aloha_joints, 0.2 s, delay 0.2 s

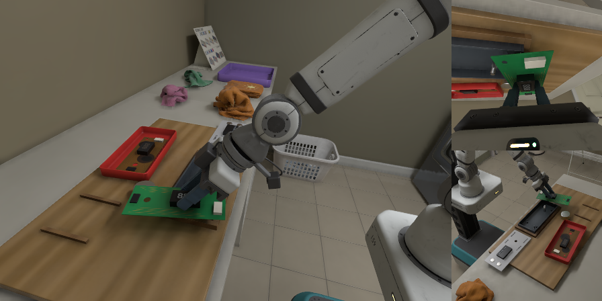R joints -12 15 122 15 3 -17, 610 116 944, 62 14 -77, -23 97 -1, 30. Torso joints 416. Camera 478 432 1258, 17 -84 -52, -97 -24 7
[-0.201, 0.266, 2.129, 0.261, 0.059, -0.291, 0.28, 0.416]

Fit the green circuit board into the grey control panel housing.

[-0.072, 0.277, 2.110, 1.191, 0.278, -1.492, 0.22, 0.416]
